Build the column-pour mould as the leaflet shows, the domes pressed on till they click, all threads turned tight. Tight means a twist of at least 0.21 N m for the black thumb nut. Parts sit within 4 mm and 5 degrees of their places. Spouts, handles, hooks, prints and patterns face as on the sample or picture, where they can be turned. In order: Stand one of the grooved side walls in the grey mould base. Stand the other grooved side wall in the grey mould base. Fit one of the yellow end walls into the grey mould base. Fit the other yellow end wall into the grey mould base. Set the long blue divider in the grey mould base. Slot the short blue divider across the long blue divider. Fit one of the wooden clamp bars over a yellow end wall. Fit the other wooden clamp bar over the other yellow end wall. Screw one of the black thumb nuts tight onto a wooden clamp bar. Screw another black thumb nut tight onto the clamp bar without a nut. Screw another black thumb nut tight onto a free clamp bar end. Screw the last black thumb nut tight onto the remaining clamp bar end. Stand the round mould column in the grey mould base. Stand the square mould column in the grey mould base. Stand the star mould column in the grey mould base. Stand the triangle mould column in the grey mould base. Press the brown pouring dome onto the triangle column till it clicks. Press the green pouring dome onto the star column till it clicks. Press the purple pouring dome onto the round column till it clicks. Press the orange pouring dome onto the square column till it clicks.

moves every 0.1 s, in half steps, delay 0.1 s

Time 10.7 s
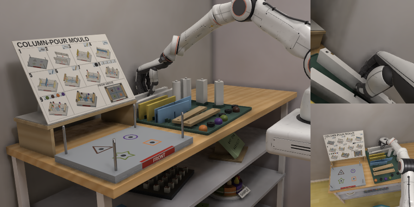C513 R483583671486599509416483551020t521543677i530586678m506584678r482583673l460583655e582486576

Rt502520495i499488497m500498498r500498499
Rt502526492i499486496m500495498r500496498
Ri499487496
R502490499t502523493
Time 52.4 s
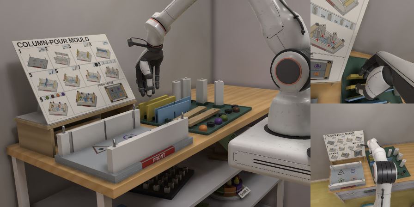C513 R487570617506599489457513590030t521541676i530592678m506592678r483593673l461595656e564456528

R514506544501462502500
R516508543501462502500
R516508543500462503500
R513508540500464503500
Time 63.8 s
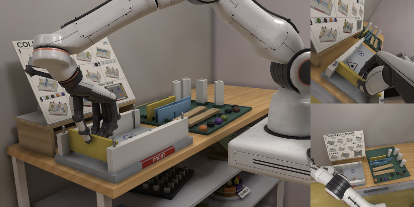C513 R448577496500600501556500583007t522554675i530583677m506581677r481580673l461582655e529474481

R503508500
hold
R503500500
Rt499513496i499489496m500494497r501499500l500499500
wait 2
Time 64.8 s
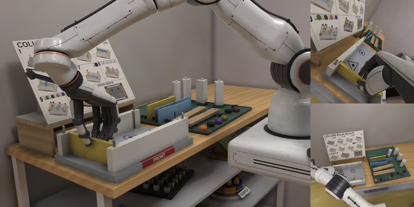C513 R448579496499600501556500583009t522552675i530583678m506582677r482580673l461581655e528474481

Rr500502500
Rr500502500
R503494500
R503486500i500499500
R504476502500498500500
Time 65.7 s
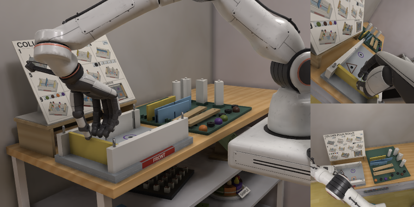C513 R449571499500600501553500585011t522551675i530584678m506583677r481583673l461584655e533469483

R528464561500480500500i500502500
R536472578500474500500t499497501m500501501
R540482591500468500500m500501501
R546490602502466499500
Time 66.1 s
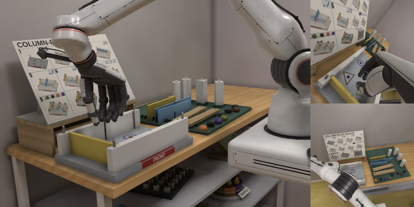C513 R455565513500600499537501593017t522548676i530586678m506586678r482588673l461589655e545458489

R545494605503466500500t500499500r500499499
R546496607503464500500
R546496607501464502500
R548494608501464502500
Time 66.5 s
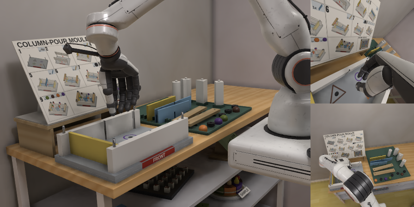C513 R464564535500600499511501599018t521547676i530586678m506586678r482587672l461590655e559450496

R548494608503464500500
R546496607503464500500
R548498608503464500500
R548498608503464500500
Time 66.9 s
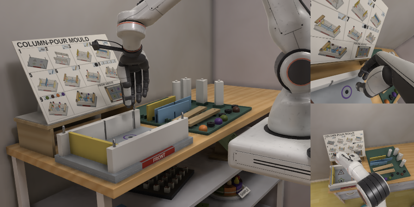C513 R474564558500600498484502599018t521547676i530586678m506586678r482587672l461590655e571446501

R546500610503464500500
R544504604503466500500
R542510600501466502500
R540510591501470502500
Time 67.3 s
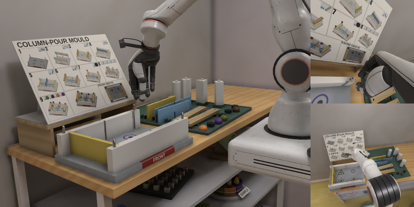C513 R483565581501600498457502590018t521547676i530586678m506586678r482587672l461590655e575446507

R533508577504476502500
R525506563504480502500
R523508557501482502500
R525508556500484500500
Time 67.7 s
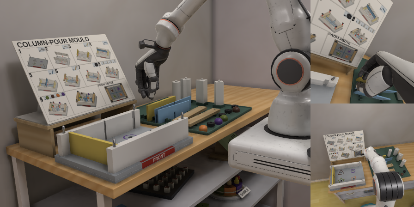C513 R489567596501600498441502581018t521547676i530586678m506586678r482587672l461590655e575447514

R524508554503484500500
R524508551503482500500
R524508551501482502500
R525508556501482502500
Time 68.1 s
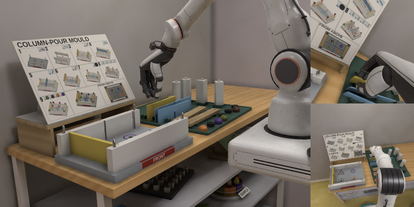C513 R494570608501600499431502573018t521547676i530586678m506586678r482587672l461590655e574450521

R526510560500480500500
R527512562500478500500
R526512558501478502500
R523508550503482500500
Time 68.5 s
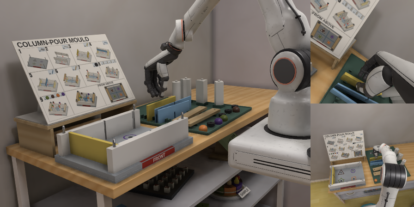C513 R499572621502600498421502561018t521547676i530586678m506586678r482587672l461590655e573454531

R518506536503488500500
R511504522500492500500
R506502508500496500500
hold
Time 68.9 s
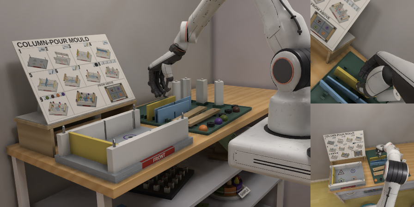C513 R502574628502600498416502554018t521547676i530586678m506586678r482587672l461590655e573457536

hold
hold
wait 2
R499498498
hold
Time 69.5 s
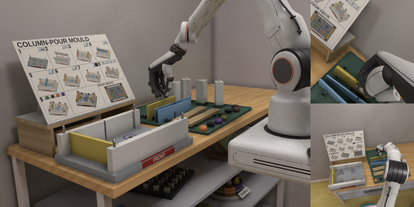C513 R502574628502600499416502554018t521547676i530586678m506586678r482587672l461590655e573457536

R500498497
hold
hold
R502504499
R502512499
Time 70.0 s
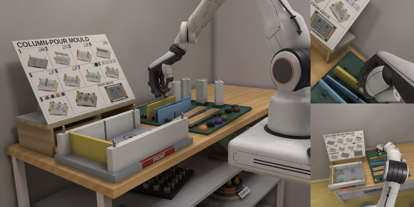C513 R502574628502600499416502554018t521547676i530586678m506586678r482587672l461590655e573457536

R502520496
R502524496
R502526496
R503524498
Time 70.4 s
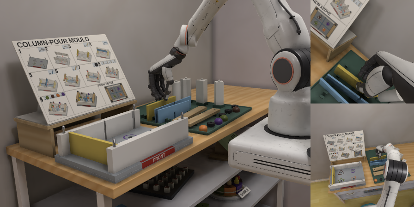C513 R502579628502600499416502554018t521547676i530586678m506586678r482587672l461590655e572458538

R502516499
R502508499
R500504497
hold
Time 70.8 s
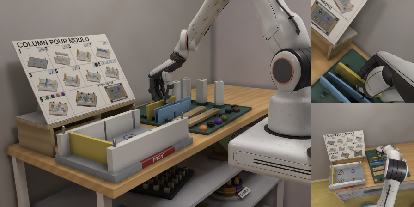C513 R502582628502600499416502554018t521547676i530586678m506586678r482587672l461590655e572459539

hold
R502498499
Rt500502500i500498500m500497500r500498500l500498500
Rt500504500i500496500m500495500r500496500l500496500
Rm500494499
Rt500504500i500496500m500494499r500496500l500496500
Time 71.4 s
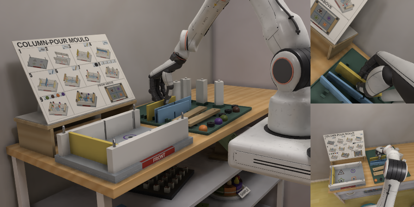C513 R502583628502600499416502554013t521549676i530584678m506583678r482584672l461587655e572459539

Rt500504500i500496500m500495500r500496500l500496500
Rt500499500i500495500m500501500r500496500l500496500
Rt501506498i500498499m500499499r500495500l500495500
Rt501514496i500495498m500498498
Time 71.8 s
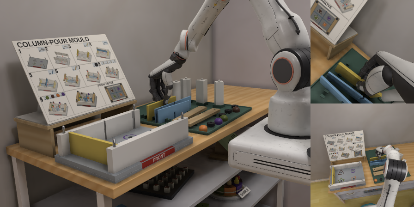C513 R502582628501600499416502554010t521549677i530580679m506580678r482579672l461582655e572459539

R502498499t502520493i500493496m500495498
R502492499i499491497r500498499
R502482499t501518494i499490496m500494498r500497499l500499500
R500466497t501517495
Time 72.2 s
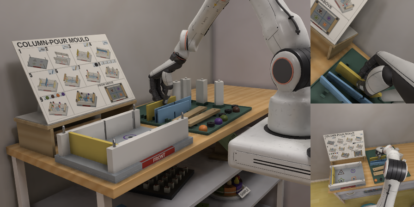C513 R502582628502600499416502554007t522553676i530581678m506580678r482578673l461579655e572459539

R502456496500498500500
R500444490500496500500
R500438483500492500500
R498432472500486500500
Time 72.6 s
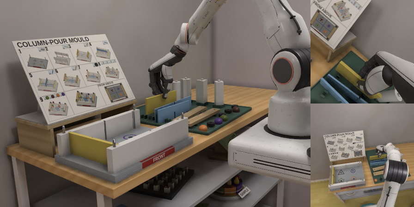C513 R502572627501600499415502552007t522553676i530582678m505579678r482577673l461578655e574455534

R497434465500480500500
R496442453500474500500
R495452445499468498500
R495462437499464498500
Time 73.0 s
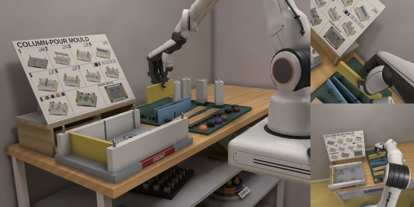C513 R501559618501600500407501537007t522553676i530582678m505579678r482577673l461578655e577451527

R495470437497464500500
R495476435497462500500
R494480433497462500500
R493486431497462500500
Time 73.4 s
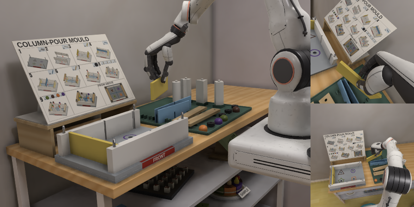C513 R500553605502600501401502511007t522553676i530582678m505579678r482577673l461578655e579449522

R494490433497462500500
R495492435498462501500
R495492435497462500500
R494490433497462500500t500517494r501497499
